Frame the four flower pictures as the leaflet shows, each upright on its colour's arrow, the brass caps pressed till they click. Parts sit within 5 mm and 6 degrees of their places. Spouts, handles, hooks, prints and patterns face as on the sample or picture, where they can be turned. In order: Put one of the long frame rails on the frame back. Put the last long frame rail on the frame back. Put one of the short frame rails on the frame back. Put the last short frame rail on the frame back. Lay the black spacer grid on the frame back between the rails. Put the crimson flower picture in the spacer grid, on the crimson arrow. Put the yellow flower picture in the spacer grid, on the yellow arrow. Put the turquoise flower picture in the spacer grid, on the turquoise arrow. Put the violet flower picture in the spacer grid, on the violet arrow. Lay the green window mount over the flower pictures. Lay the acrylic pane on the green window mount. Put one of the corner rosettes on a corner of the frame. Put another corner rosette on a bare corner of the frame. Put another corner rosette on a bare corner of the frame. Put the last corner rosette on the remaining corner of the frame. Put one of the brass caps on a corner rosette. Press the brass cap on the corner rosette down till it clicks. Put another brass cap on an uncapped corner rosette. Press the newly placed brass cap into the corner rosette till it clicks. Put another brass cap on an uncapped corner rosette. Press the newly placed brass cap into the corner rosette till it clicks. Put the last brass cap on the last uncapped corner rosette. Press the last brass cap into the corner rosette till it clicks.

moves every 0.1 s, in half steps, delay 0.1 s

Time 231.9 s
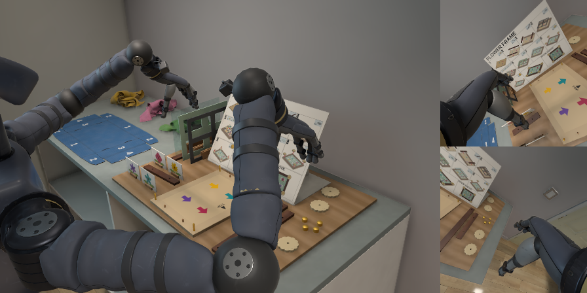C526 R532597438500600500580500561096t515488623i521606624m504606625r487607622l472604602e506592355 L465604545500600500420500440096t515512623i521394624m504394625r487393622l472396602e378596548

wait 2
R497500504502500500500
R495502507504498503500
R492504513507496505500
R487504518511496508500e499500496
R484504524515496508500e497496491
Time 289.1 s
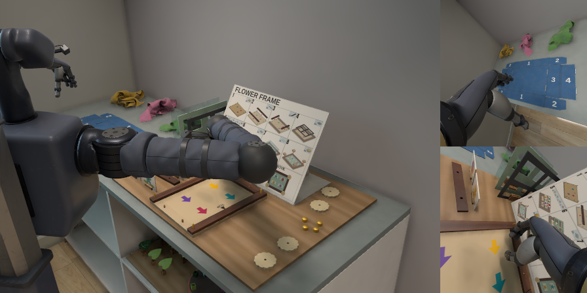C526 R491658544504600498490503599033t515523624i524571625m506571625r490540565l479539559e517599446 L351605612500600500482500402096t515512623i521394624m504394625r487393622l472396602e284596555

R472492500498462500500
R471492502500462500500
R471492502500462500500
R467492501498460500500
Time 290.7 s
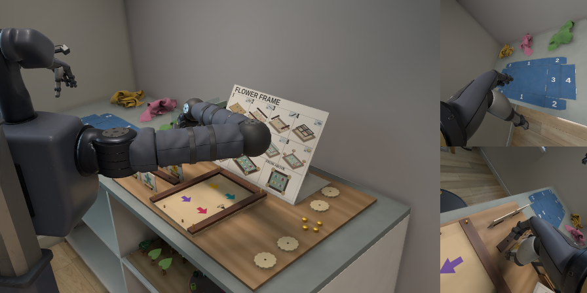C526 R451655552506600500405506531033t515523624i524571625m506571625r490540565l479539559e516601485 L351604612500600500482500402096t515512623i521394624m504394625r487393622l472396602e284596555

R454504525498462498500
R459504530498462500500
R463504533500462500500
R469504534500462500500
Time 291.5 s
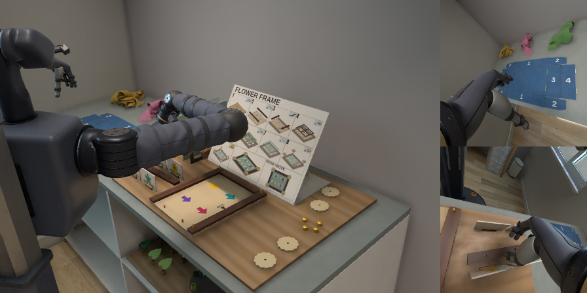C526 R435657566507600502404508475033t515523624i524571625m506571625r490540565l479539559e501605514 L351604612500600500482500402096t515512623i521394624m504394625r487393622l472396602e284596555

R474506536500462500500e450452561
R476502539502462498500e445480556
R474508535500460498500e441508552
R476506537500462498500e440502549
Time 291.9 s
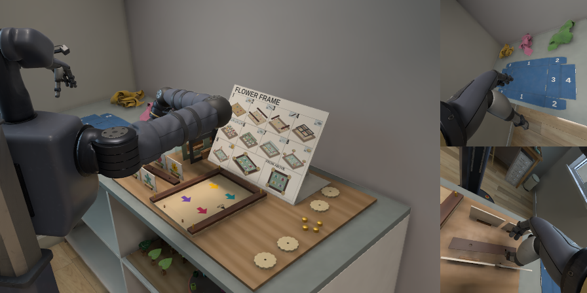C526 R429658574507600504415508448033t515523624i524571625m506571625r490540565l479539559e489599527 L350605612500600500482500402096t515512623i521394624m504394625r487393622l472396602e284596555

R477506533500466500500
R482502524500474500500
R488502514500484500500
R495500507502492498500
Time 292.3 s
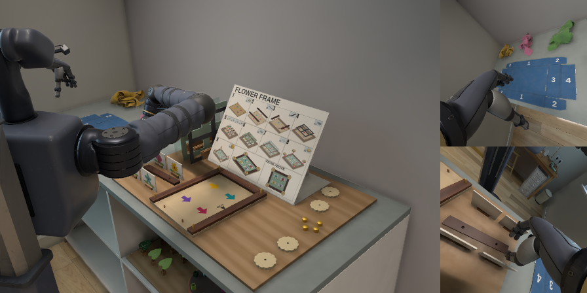C526 R425659580506600505428508431033t515523624i524571625m506571625r490540565l479539559e480600534 L350605612500600500482500402096t515512623i521394624m504394625r487393622l472396602e284596555

hold
hold
hold
R500508498
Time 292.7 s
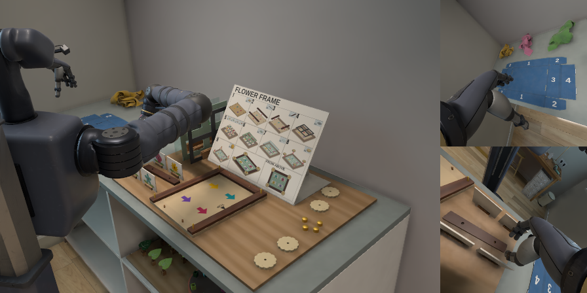C526 R425659581507600507430509429033t515523624i524571625m506571625r490540565l479539559e479600534 L351604612500600500482500402096t515512623i521394624m504394625r487393622l472396602e284596555

R500518498
R498532498502500498500
R498542498
R497544495502500498500
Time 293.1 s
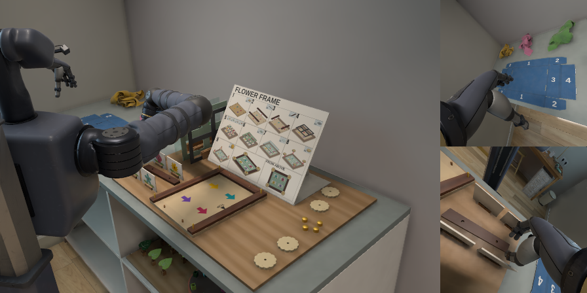C526 R425665580507599507430510429033t515523624i524571625m506571625r490540565l479539559e479603534 L351604612500600500482500402096t515512623i521394624m504394625r487393622l472396602e284596555

R498540498
R500532498498500502500
R502524500
R502514500498500502500
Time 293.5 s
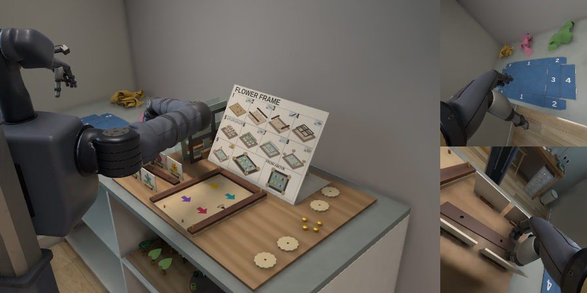C526 R424672580507600507430510429033t515523624i524571625m506571625r490540565l479539559e478607534 L351604612500600500482500402096t515512623i521394624m504394625r487393622l472396602e284596555

R500508500498500502500i500499500
R500508500495500505500t500506499i500497499m500497499r500501500
R500508500493500507500t501513497i499494499m500494498r500501498l500501498e493508503
R502508500495500505500t502519495i499491498m500491497r500500497l501500497e495504503
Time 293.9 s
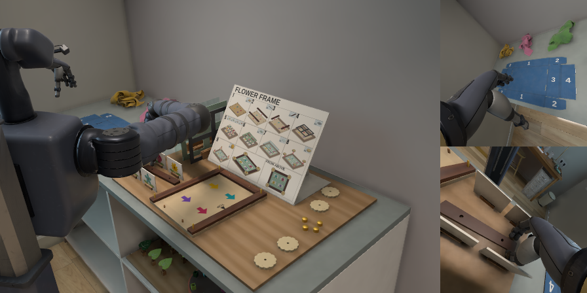C526 R424673580503600503430504429024t515528623i524568625m506568624r490540565l479539559e477608534 L351604612500600500482500402096t515512623i521394624m504394625r487393622l472396602e284596555

Rm500493498r500500497l501501497e500500500
Rt500504499i500496499m500496499r500500497l501501497
Rt500505499i500495499r500500497
Rt501513496i499491498m499492498r500500497l500500498
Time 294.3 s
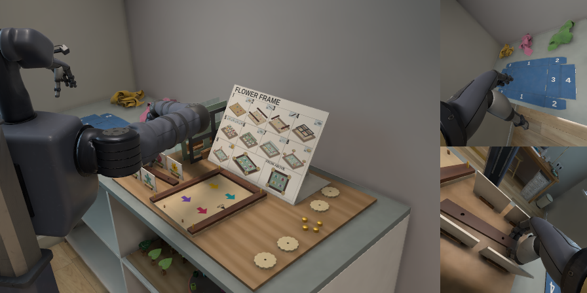C526 R424673580502600502430503429022t516530623i524567624m507568624r490540561l479540555e477608534 L350604612500600500482500402096t515512623i521394624m504394625r487393622l472396602e284596555

R502504502t501518494i499489498m499490497r500500497l500500498
R502500502l500500498
R502492502t501519494i498488497m500490496r500501498l500501498
R502478500m500489497
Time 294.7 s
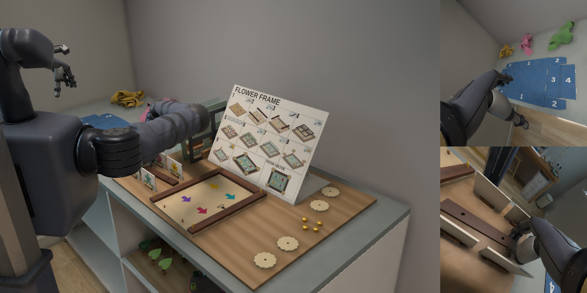C526 R424673580502600502430503429020t516530623i524566625m506566624r490540558l479540552e477608534 L351605612500600500482500402096t515512623i521394624m504394625r487393622l472396602e284596555

R500464498t501520494
R503454492t502521493i499489497r499501499l500501499
R509446483t501507498i500495499m500496499
R517436466t499487506i502505503m500503504r500499509l500498508e540464476
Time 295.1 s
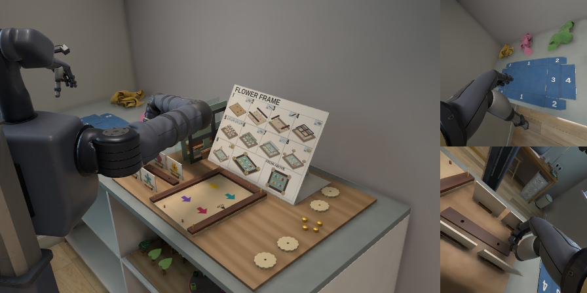C526 R425664578503600503430504429000t516547618i522557623m506556622r490542556l478542551e481604533 L351604612500600500482500402096t515512623i521394624m504394625r487393622l472396602e284596555

R520442463t499489506i501503503m500502504e540466474
R512468476t499493504i501500501m500500502e523480485
Rt500502501i500496500m500496500
R500500502t500504500i500495500m500495500
